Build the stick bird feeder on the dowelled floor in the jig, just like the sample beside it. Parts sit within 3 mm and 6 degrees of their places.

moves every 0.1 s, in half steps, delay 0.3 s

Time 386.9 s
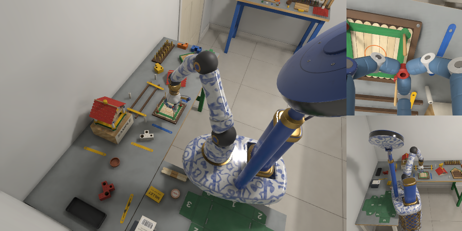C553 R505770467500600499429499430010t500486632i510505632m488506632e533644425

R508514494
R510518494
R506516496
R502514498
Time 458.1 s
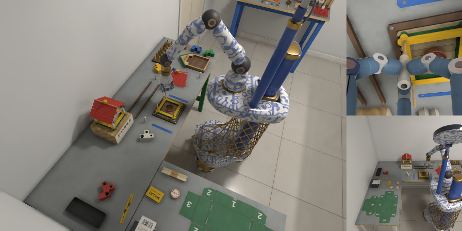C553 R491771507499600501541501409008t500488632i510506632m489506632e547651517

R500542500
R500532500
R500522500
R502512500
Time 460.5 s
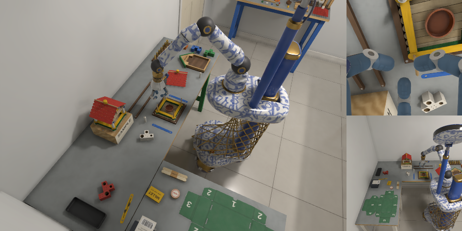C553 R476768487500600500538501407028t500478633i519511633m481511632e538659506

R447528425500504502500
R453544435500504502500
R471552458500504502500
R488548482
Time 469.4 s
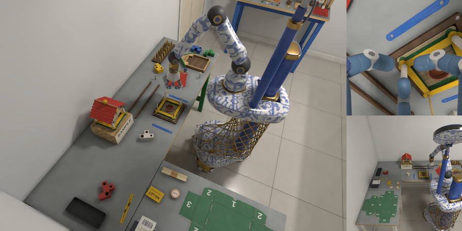C553 R501771519501600502494502400027t500478632i519511632m481510632e552647520

R441520583500536502500e462546529
R441520583500536502500e462550529
R439518581500534502500e464554531
R441518583500534502500e464560533
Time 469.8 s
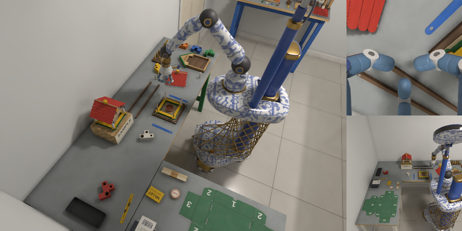C553 R490775535501600501472501404028t500478632i519511633m481511632e546653526

R445518581500534502500
R455516565500528502500
R467510546500520502500
R482504524500510502500
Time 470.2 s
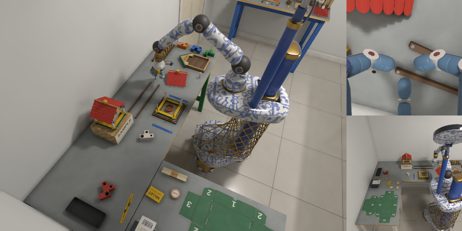C553 R478779553501600500448501415028t500478632i519511633m481511632e538665533

hold
hold
hold
R502516498
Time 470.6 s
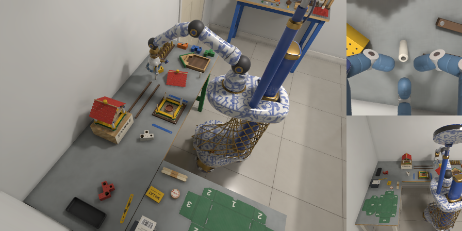C553 R470781563500600500435500424028t500478632i519511633m481511632e534675537

R506532498
R504542498
R502542500
R502536500
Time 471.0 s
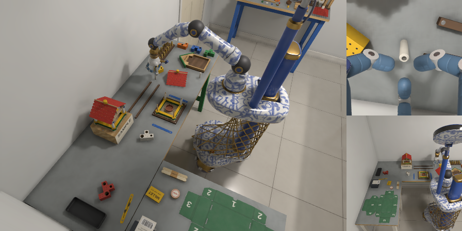C553 R471784563500600500435500424028t500478632i519511633m481511632e534676537

R502526500
R500514500
hold
hold
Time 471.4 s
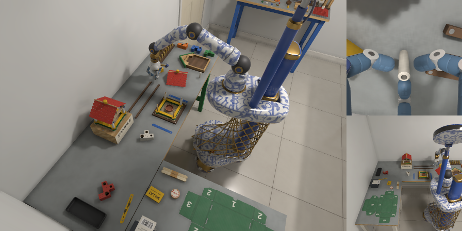C553 R471791563500600500435500424028t500478632i519511633m481511632e532680538

hold
Rt500505500i496498500m504497500
hold
Ri496498500m504497500
Rt500504500i496497500m504498500
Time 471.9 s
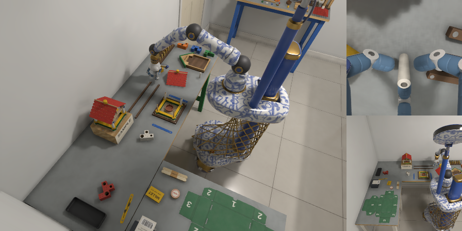C553 R471793563500600500435500424026t500479632i518510633m482511632e532681538

Ri496497500m504498500
Rt500504500i496497500m504498500
Rt500504500i495498500m504497500
Rt500504500i495498500m504497500
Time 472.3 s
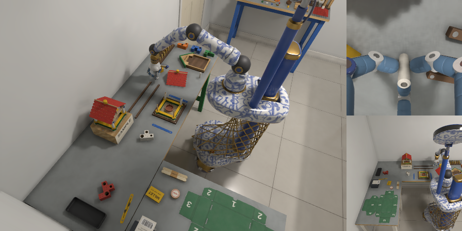C553 R471793563500600500435500424014t500485632i513507633m487508633e532681538

Rt500500499i498499498m502499498
Rt500502497i496497495m505498495
R500498500
R500490500i496498497m504498497
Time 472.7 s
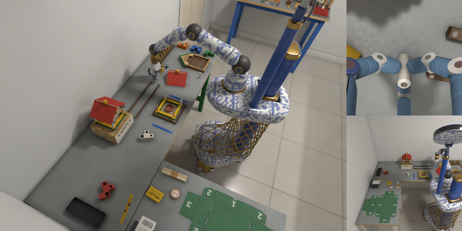C553 R471793563500600500435500424009t500487633i511506634m489506634e532681538

R500476500t500502499i496499498m503498498
R500458500500502500500
R502448482
R505442450
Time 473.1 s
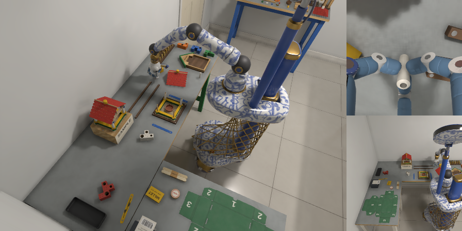C553 R471791563500600500435500424009t500487632i511505632m490506631e532680538

R507450422500502500500
R509466406
R511480398500502498500
R511484396498502498500
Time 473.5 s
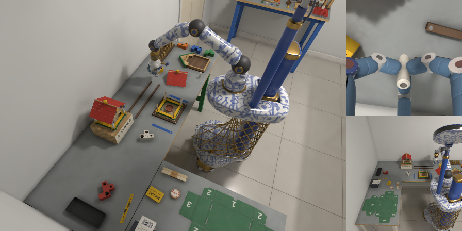C553 R472780556499600500434500424009t500487632i511505632m490506632e535672535

R515484398498502498500
R517482398500504500500
R523482398
R529482400
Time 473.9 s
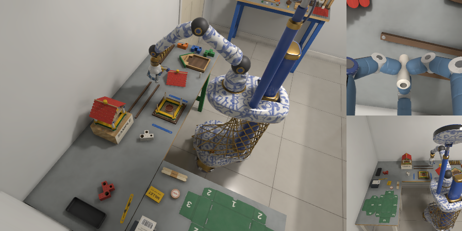C553 R474775532500600500433500426009t500487632i511505632m490506632e537662521

R533484404498502498500
R537484403
R543482405
R547482407500502500500
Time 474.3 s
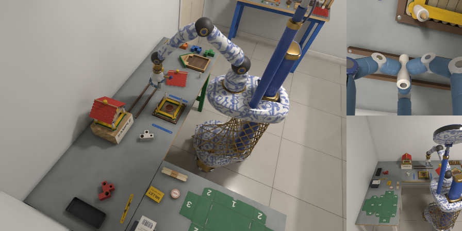C553 R479772513499600501432500427009t500487632i511505632m490506632e540657512

R551484409500504500500
R555484411m502497499
R557482413498502498500e537476455
R557482413498502498500
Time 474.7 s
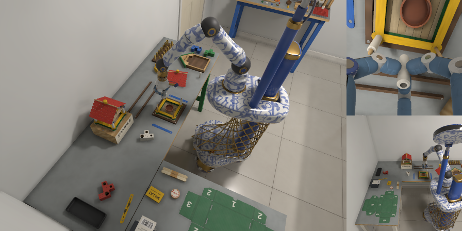C553 R489768490499600500430499428009t500487632i511505632m490506632e548649499

R549486425500502498500
R537490441
R523492464
R512496484
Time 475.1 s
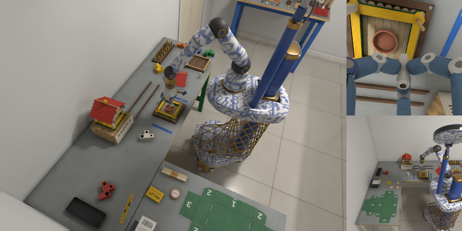C553 R500765472499600500429500430009t500487632i510506632m489505632e556645491

hold
Ri497498498m504498497
hold
R502504500502500502500
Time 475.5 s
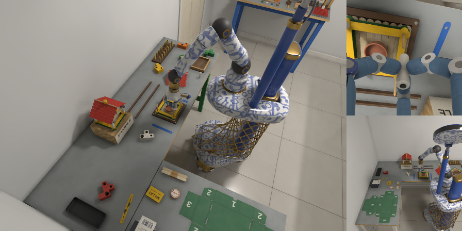C553 R503764467500600500429500430009t500487632i510506632m489505632e558644489

R508512498504500504500
R510516496504500504500
R506516498504500502500
R502514500
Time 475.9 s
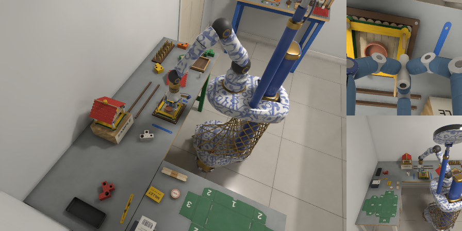C553 R504765467498600501429500430009t500487632i511505632m490506632e558644488

R500512502
R500516502
R500526500
R500538500
